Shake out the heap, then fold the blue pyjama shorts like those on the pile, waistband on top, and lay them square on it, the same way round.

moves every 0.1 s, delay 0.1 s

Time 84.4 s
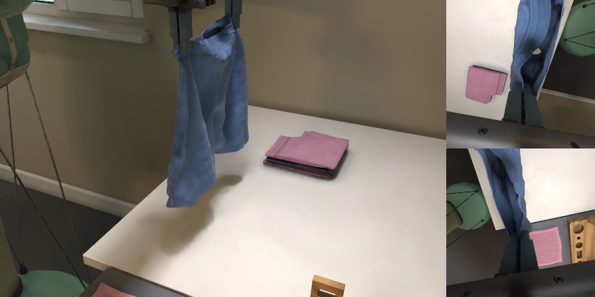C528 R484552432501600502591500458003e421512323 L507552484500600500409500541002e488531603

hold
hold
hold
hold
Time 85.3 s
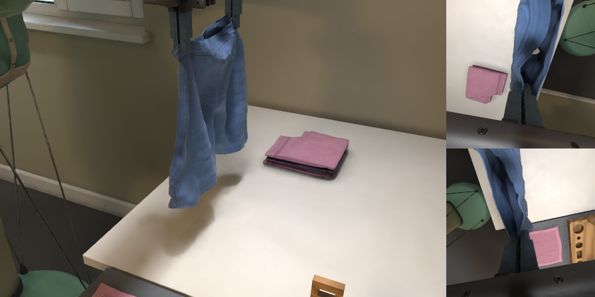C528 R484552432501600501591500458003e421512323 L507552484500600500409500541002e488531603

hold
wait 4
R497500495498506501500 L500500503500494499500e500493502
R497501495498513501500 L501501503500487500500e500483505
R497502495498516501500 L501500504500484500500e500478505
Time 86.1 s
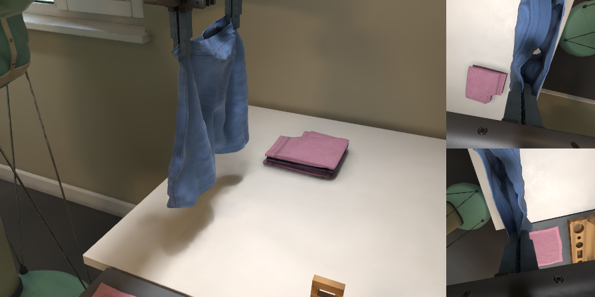C528 R484552432500600501589500455003e421512323 L507552484500600500408500538002e487530604

R497502495499517501500 L501500504500483500500e500481503
R497502495499517500500 L501501504500483499500e499489504
R497501495498517500500 L501501504500483500500
R497502495498517501500 L501501504501483500500
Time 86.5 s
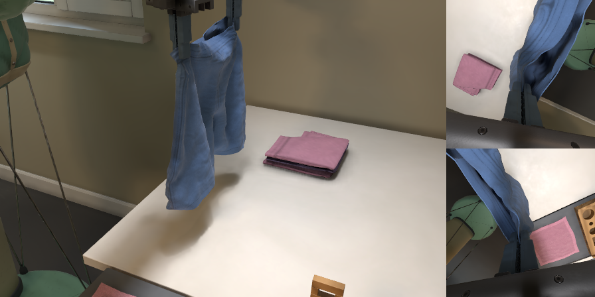C528 R483553431500600502576501435003e420512322 L507553485500600499401500515002e487522607

R498502495499516501500 L501501504501483500500
R498502495499517501500 L501501503500483500500
R497497496499516500500 L500497503500484500500
R493476500498510500500 L495476503500489499500
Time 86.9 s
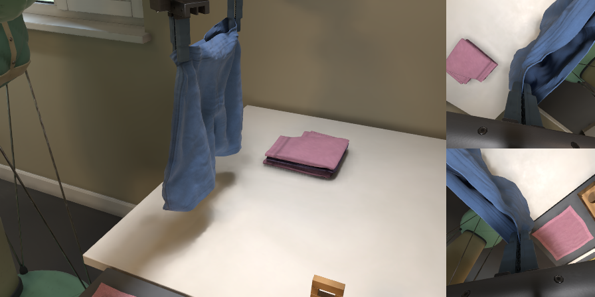C528 R483554431500600501558501419003e420513322 L508554486499600500400499492002e486522608

R490453503e505475505 L490452504e503480496
R487439504 L488438505e504472495
R487440504 L488440505e504475495
R491460502 L492461503
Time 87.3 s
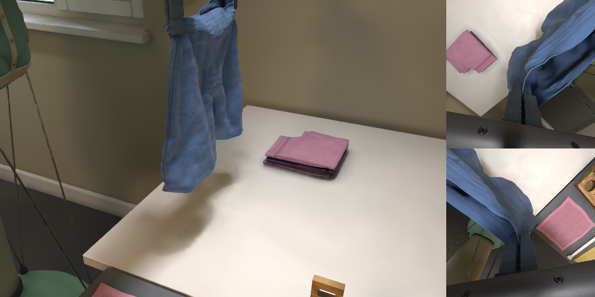C528 R481539432501600501550500414003e420504323 L505539487500600499402500482002e487515608

R500494498 L501494500
R522556488500500501500 L523556489
R539603479 L541603481e505549486
R532588481 L533588484
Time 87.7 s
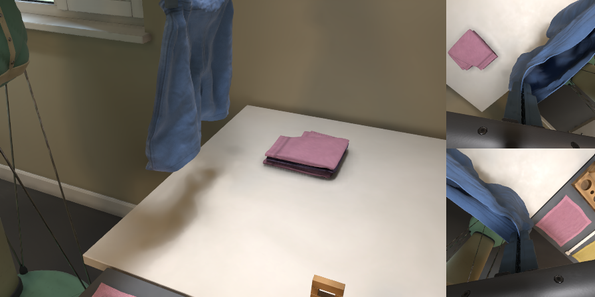C528 R481537432501600501551500414003e421503323 L506537486500600499402500482002e488514606

R509528492 L510528495
R472442511e502472502 L473443512e500500499
R446391523e503447504 L447392525e497455512
R454409519e504457506 L454410522
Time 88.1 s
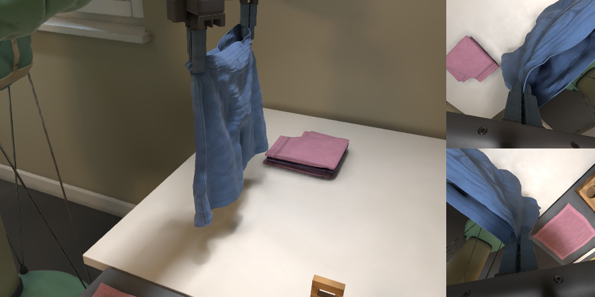C528 R488552429499600501550502414003e420511322 L512552483499600500402499482002e488523605

R484473505 L483468509
R527556486 L527553487
R555606473e503557500 L557607474e507531487
R545592476e501545500 L546592478e506541483
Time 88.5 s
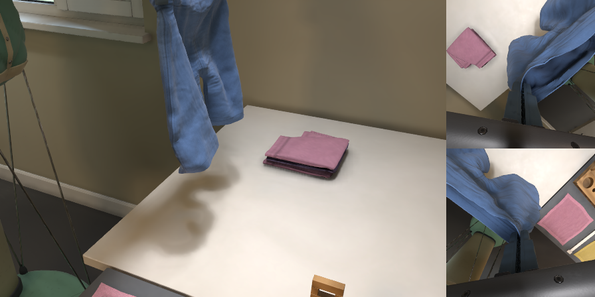C528 R478536433502600501550500414003e420504323 L503536488501600499402501482002e487514607

R513529490 L515528494e502522492
R469441512 L469442513e498490505
R442388524 L443387527e496455512
R451409520 L452409523
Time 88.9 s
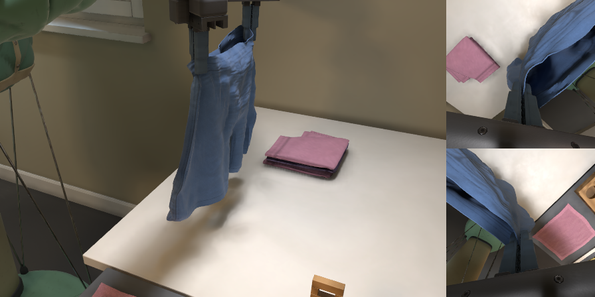C528 R489553428499600502550502414003e420511322 L513552483499600500402499482002e488520606

R482471507 L483472509
R520552490 L521552490
R542599479e503553498 L543599480e504548489
R529584483e500542498 L530585486e501537493
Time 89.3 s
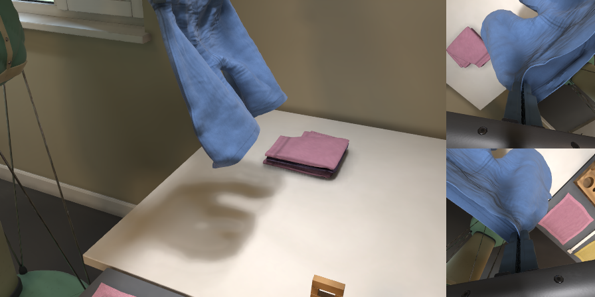C528 R479542433501600501550500414003e420510323 L503541487500600499402500482002e487520607

R503534495 L504535498e498515501
R486498504
L486492507
hold
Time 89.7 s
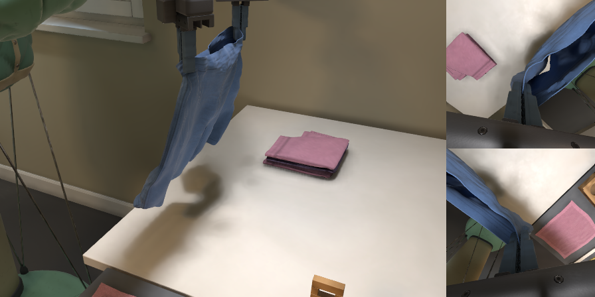C528 R484557430500600501550501414003e420514322 L509557485500600500402500482002e486523609

L501500500
hold
hold
hold
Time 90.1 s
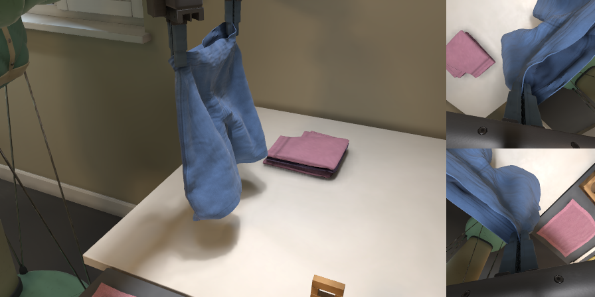C528 R483557431500600501550501414003e420514322 L508557486500600500402500482002e486523608

hold
hold
hold
hold
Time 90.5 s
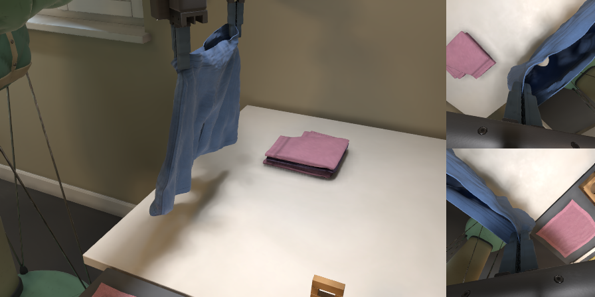C528 R483557431500600501550501414003e420514322 L508557485500600500402500482002e486523608

hold
hold
hold
hold
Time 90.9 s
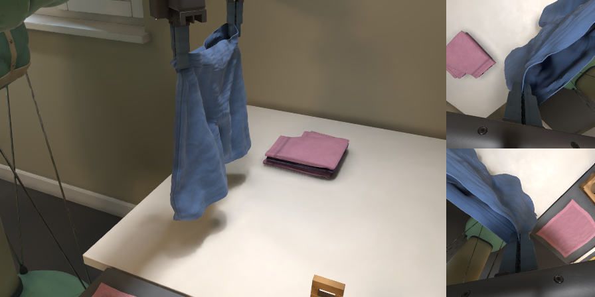C528 R483557431500600501550501414003e420514322 L508557486500600500402500482002e486523608

hold
hold
hold
hold
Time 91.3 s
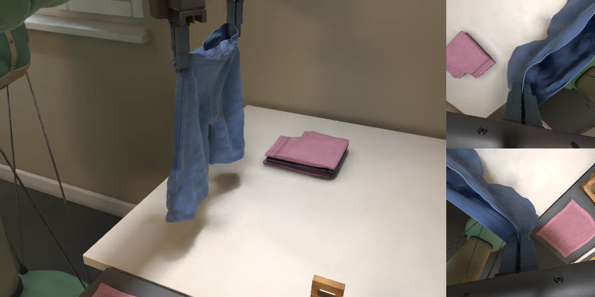C528 R483557431500600501550501414003e420514322 L508557486500600500402500482002e486523608

hold
hold
hold
hold
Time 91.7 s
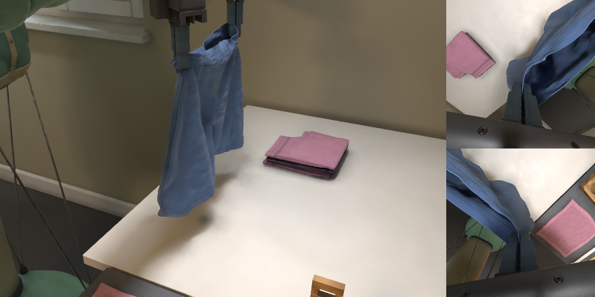C528 R483557431500600501550501414003e420514322 L508557486500600500402500482002e486523608

hold
hold
hold
hold
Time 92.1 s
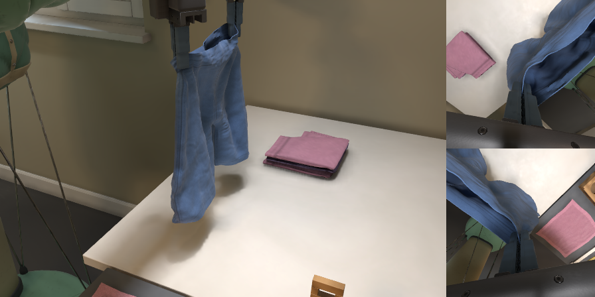C528 R483557431500600501550501414003e420514322 L508557486500600500402500482002e486523608

hold
hold
hold
hold
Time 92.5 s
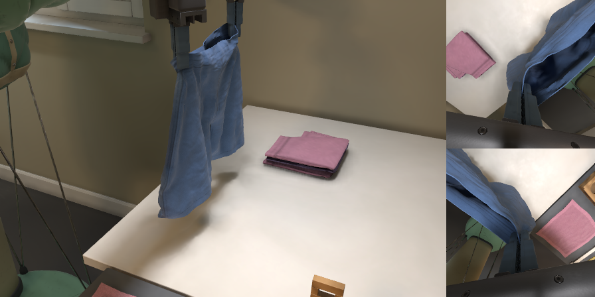C528 R483557431500600501550501414003e420514322 L508557486500600500402500482002e486523608

hold
hold
hold
hold
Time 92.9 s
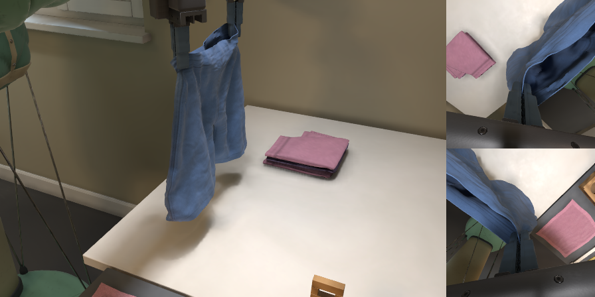C528 R483557431500600501550501414003e420514322 L508557486500600500402500482002e486523608

hold
hold
hold
hold
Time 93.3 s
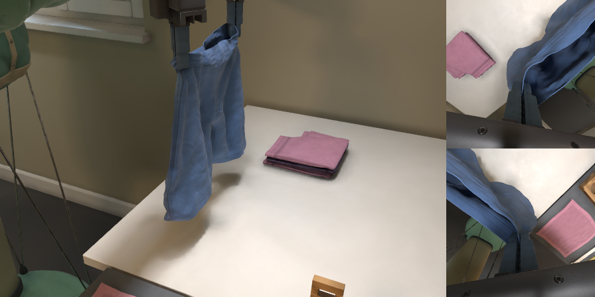C528 R483557431500600501550501414003e420514322 L508557486500600500402500482002e486523608

hold
hold
hold
hold
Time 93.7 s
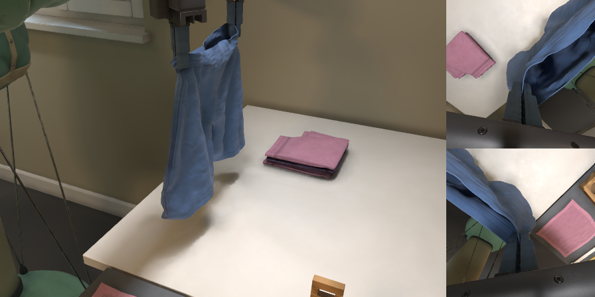C528 R483557431500600501550501414003e420514322 L508557486500600500402500482002e486523608

hold
hold
hold
hold
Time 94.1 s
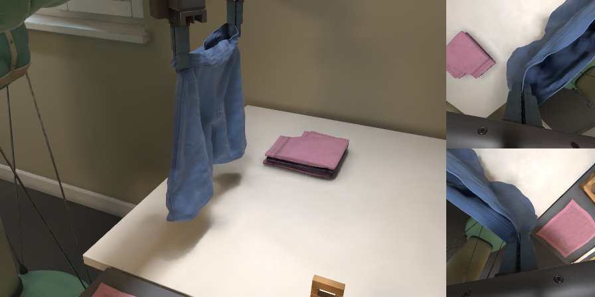C528 R483557431500600501550501414003e420514322 L508557486500600500402500482002e486523608

hold
hold
hold
hold
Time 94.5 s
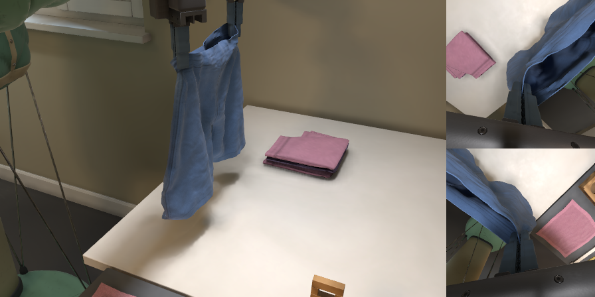C528 R483557431500600501550501414003e420514322 L508557486500600500402500482002e486523608

hold
hold
hold
hold
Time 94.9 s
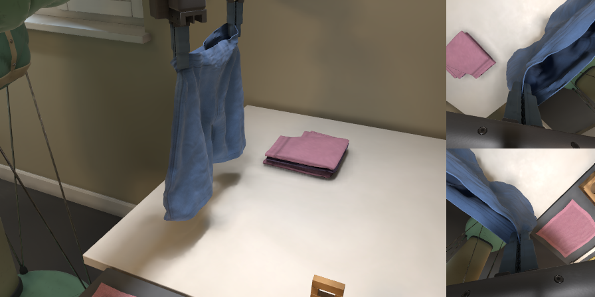C528 R483557431500600501550501414003e420514322 L508557486500600500402500482002e486523608

hold
hold
hold
hold
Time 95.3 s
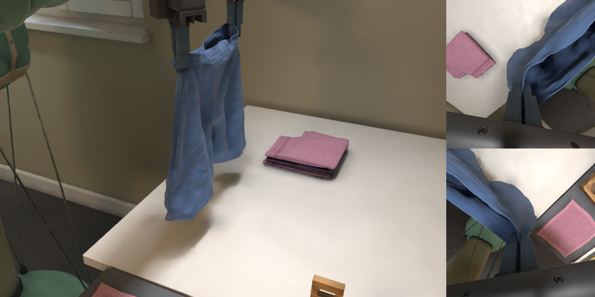C528 R483557431500600501550501414003e420514322 L508557486500600500402500482002e486523608

hold
hold
hold
hold
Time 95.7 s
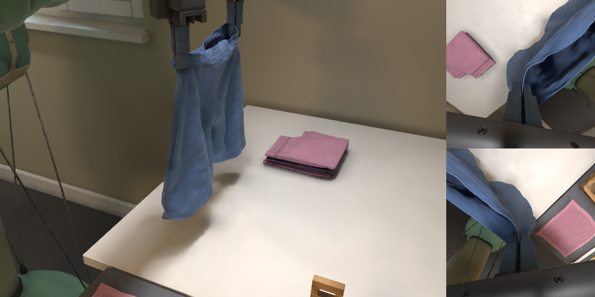C528 R483557431500600501550501414003e420514322 L508557486500600500402500482002e486523608

hold
hold
hold
hold
